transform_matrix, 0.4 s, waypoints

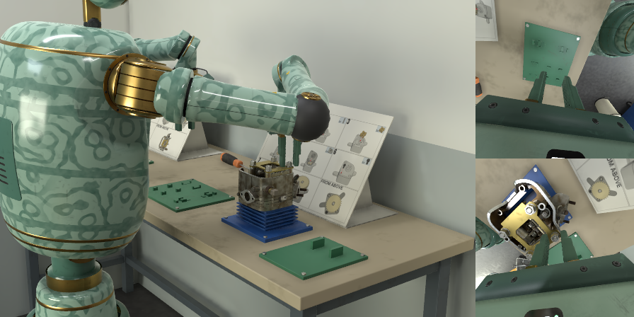R 484 -181 173, 1 1 -100, 91 -42 0, 22. L 394 149 212, 0 1 -100, -100 0 0, 30. Base. Camera -551 -1405 606, 56 78 -26, 81 -58 1
right matrix: 0.424 0.906 0.008 0.484 0.906 -0.424 0.009 -0.181 0.011 0.003 -1.000 0.173; gripper: 0.022
left matrix: -0.002 -1.000 -0.002 0.394 -1.000 0.002 0.010 0.149 -0.010 0.002 -1.000 0.212; gripper: 0.030
base: 0.000 0.000 0.000

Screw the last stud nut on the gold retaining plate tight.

right matrix: 0.384 0.923 0.007 0.480 0.923 -0.384 0.008 -0.186 0.010 0.003 -1.000 0.202
left matrix: -0.002 -1.000 -0.002 0.394 -1.000 0.002 0.009 0.149 -0.009 0.002 -1.000 0.212
base: 0.000 0.000 0.001
